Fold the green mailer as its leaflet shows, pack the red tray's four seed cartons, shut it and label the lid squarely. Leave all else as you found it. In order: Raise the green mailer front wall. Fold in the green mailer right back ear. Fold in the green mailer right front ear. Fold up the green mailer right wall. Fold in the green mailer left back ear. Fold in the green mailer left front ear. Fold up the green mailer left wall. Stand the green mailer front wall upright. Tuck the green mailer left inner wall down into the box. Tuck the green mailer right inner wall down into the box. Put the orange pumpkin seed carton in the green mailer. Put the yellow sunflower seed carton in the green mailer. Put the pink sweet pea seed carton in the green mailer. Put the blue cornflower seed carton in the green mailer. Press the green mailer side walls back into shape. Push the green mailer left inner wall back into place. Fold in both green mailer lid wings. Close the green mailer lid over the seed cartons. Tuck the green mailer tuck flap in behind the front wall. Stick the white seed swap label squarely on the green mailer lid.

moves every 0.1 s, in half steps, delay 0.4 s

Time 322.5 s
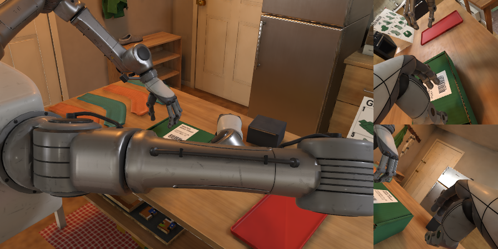C530 R529635460509581557514442580043t514521634i525580635m506580635r489581631e548570338 L478644504499600501410498543059t512487634i525412636m506412635r489411632e385542517

R500488477496498501500 L431480527495470477500
R497492484 L430480526497470478500
L430482526499468478500
L430484526499468478500
L435486524498470480500
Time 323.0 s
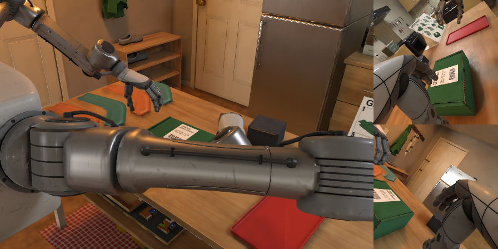C530 R529632454508584554513445583073t511507634i525596635m506596635r489596631e546566331 L461637513520598498404520517082t511498634i525400636m506400636r489399632e351551521

L459490515500482487500
L484496505499492496500
hold
L503500499500500500500
hold
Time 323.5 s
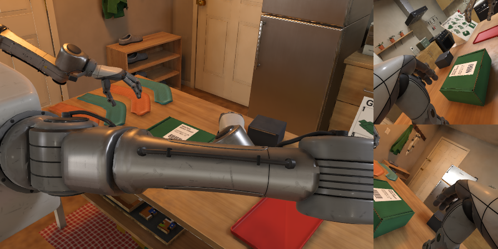C530 R529631452507584553512446584075t511506634i525596635m506596635r489597631e546565329 L444632520538592505408539490082t511498634i525400636m506400636r489399632e320565514

hold
hold
R499496497
hold
R499498496
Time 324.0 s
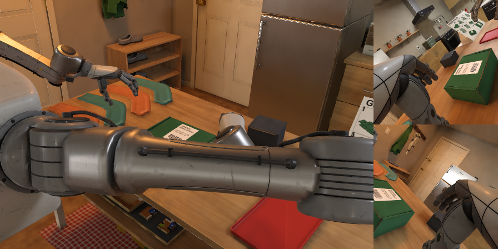C530 R529631453507584553512446584075t511506634i525596635m506596635r489597631e546565329 L442632521540591506409540487082t511498634i525400636m506400636r489399632e317567513

hold
R499498497
hold
hold
hold
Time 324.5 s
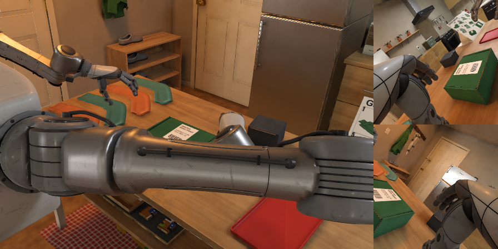C530 R529631452507584553512446584075t511506634i525596635m506596635r489597631e546565329 L442632521540591506409540487082t511498634i525400636m506400636r489399632e317567513

hold
hold
hold
hold
hold
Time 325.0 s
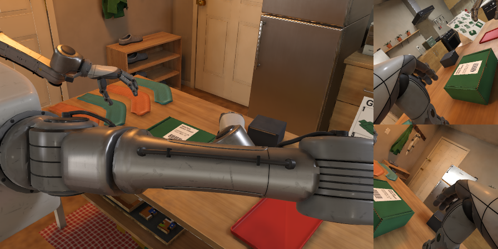C530 R529631452507584553512446584075t511506634i525596635m506596635r489597631e546565329 L442632521540591506409540487082t511498634i525400636m506400636r489399632e317567513

hold
hold
hold
hold
hold
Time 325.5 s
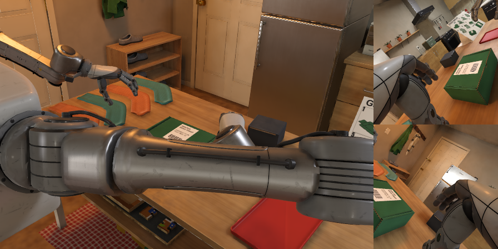C530 R529631452507584553512446584075t511506634i525596635m506596635r489597631e546565329 L442632521540591506409540487082t511498634i525400636m506400636r489399632e317567513

done
